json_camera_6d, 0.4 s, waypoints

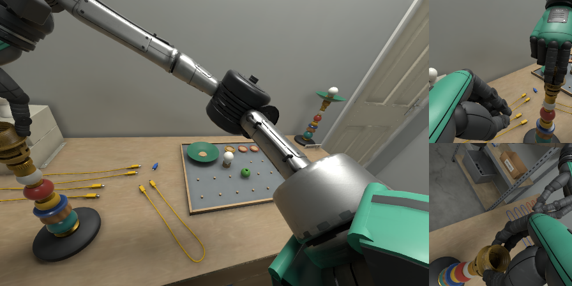R -331 -17 233, -16 81 56, -69 32 -66, 30, tips 19 23 124, 25 68 125, 6 67 124, -11 43 56, -22 42 51. L -477 0 152, 46 61 65, -5 74 -67, 0, tips 14 -43 124, 22 -52 126, 4 -52 125, -12 -51 122, -28 -53 109. Base. Head -41 24. Camera 473, 15 -82 -55
{"right": {"position": [-0.331, -0.017, 0.233], "rotation": [0.711, 0.486, -0.508, -0.686, 0.316, -0.656], "gripper": 0.030, "thumb": [0.019, 0.023, 0.124], "index": [0.025, 0.068, 0.125], "middle": [0.006, 0.067, 0.124], "ring": [-0.011, 0.043, 0.056], "little": [-0.022, 0.042, 0.051]}, "left": {"position": [-0.477, 0.000, 0.152], "rotation": [0.886, -0.275, -0.374, -0.049, 0.745, -0.666], "gripper": 0.000, "thumb": [0.014, -0.043, 0.124], "index": [0.022, -0.052, 0.126], "middle": [0.004, -0.052, 0.125], "ring": [-0.012, -0.051, 0.122], "little": [-0.028, -0.053, 0.109]}, "base": [0.000, 0.000, 0.000], "head": [-0.714, 0.418]}

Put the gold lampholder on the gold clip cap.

{"right": {"position": [-0.334, -0.001, 0.245], "rotation": [0.710, 0.481, -0.514, -0.689, 0.321, -0.650], "gripper": 0.015, "thumb": [0.019, 0.058, 0.111], "index": [0.022, 0.049, 0.119], "middle": [0.006, 0.052, 0.119], "ring": [-0.011, 0.043, 0.056], "little": [-0.021, 0.041, 0.052]}, "left": {"position": [-0.477, -0.001, 0.153], "rotation": [0.886, -0.276, -0.374, -0.049, 0.744, -0.666], "gripper": 0.000, "thumb": [0.015, -0.046, 0.123], "index": [0.021, -0.049, 0.125], "middle": [0.004, -0.052, 0.125], "ring": [-0.012, -0.052, 0.122], "little": [-0.028, -0.053, 0.109]}, "base": [0.000, 0.000, 0.000], "head": [-0.713, 0.418]}
